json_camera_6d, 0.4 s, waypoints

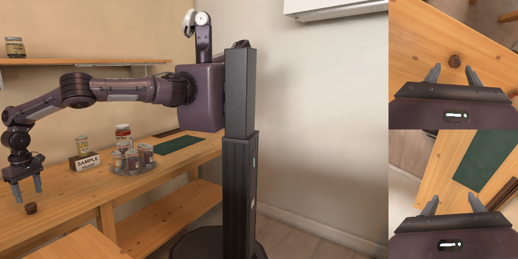R 67 -158 1637, 3 97 25, -99 0 13, 73. L -597 235 863, 4 97 25, -36 25 -90, 61. Base. Camera 494, -3 -97 -25
{"right": {"position": [0.067, -0.158, 1.637], "rotation": [-0.125, 0.252, -0.960, -0.992, 0.000, 0.129], "gripper": 0.073}, "left": {"position": [-0.597, 0.235, 0.863], "rotation": [0.933, 0.052, -0.355, -0.356, 0.252, -0.900], "gripper": 0.061}, "base": [0.000, 0.000, 0.000]}

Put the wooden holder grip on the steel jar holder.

{"right": {"position": [0.068, -0.157, 1.638], "rotation": [-0.125, 0.250, -0.960, -0.992, 0.000, 0.129], "gripper": 0.073}, "left": {"position": [-0.599, 0.245, 0.860], "rotation": [0.938, 0.055, -0.343, -0.346, 0.246, -0.905], "gripper": 0.061}, "base": [0.000, 0.000, -0.001]}
